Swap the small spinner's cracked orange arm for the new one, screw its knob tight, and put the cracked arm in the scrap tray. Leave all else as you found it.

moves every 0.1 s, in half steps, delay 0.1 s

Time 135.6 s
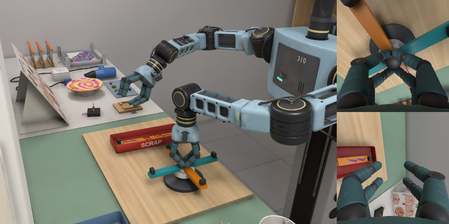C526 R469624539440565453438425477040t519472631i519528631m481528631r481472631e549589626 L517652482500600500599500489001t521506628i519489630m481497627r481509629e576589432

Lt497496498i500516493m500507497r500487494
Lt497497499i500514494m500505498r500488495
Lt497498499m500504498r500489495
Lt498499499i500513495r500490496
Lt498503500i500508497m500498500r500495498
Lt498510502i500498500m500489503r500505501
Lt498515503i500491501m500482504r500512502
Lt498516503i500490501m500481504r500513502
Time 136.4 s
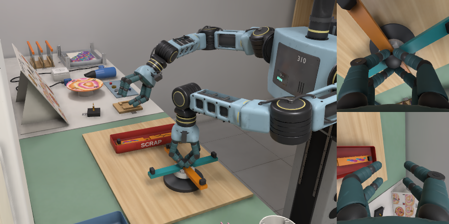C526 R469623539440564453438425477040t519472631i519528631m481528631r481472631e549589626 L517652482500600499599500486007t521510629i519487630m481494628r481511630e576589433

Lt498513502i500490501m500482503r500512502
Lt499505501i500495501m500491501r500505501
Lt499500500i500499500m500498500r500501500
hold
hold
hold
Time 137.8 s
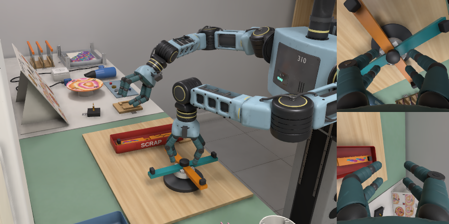C526 R469623539440564453438425477040t519472631i519528631m481528631r481472631e549589626 L518646482500600500599500485060t518539631i519463632m481463632r481537632e576587432

L522432448513500528500
L527450434516500536500
L528462428518500538500
L528474428520500540500
L526476428520500540500
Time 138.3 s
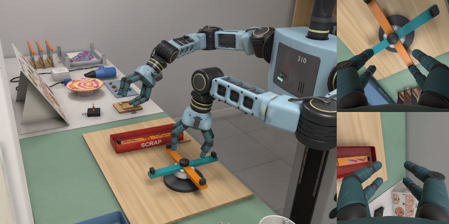C526 R469623539440564453438425477040t519472631i519528631m481528631r481472631e549589626 L521633473480598508597521486070t518543631i519457631m481457631r481543631e588583415

L528478428518500540500
L528478428518500540500
L528478428518500540500
L528478428518500542500
L528480428518500542500
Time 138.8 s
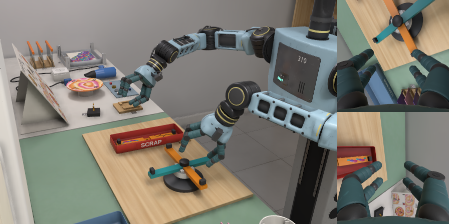C526 R469623539440564453438425477040t519472631i519528631m481528631r481472631e549589626 L525628458453585521586550491070t518543631i519457631m481457631r481543631e612585400

L525480430518500540500
L522482440517502534500
L517486454511500527500
L509490473506500517500
L505496488503500508500
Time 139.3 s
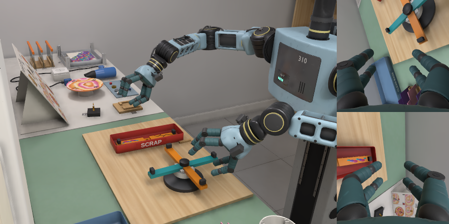C526 R469623539440564453438425477040t519472631i519528631m481528631r481472631e549589626 L529624445432567531570572498070t518543631i519457631m481457631r481543631e636585396

hold
L502500500
hold
hold
hold
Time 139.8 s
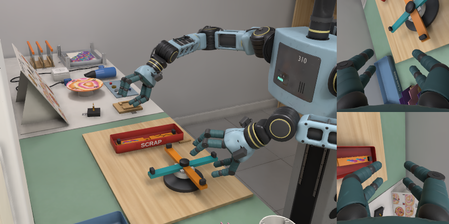C526 R469623539440564453438425477040t519472631i519528631m481528631r481472631e549589626 L530623443430564532567574499070t518543631i519457631m481457631r481543631e639585396

hold
L502498502
hold
hold
hold
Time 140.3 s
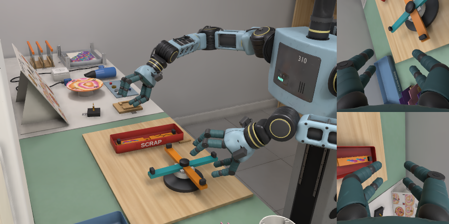C526 R469623539440564453438425477040t519472631i519528631m481528631r481472631e549589626 L530623443430564532567574499070t518543631i519457631m481457631r481543631e639585396

done
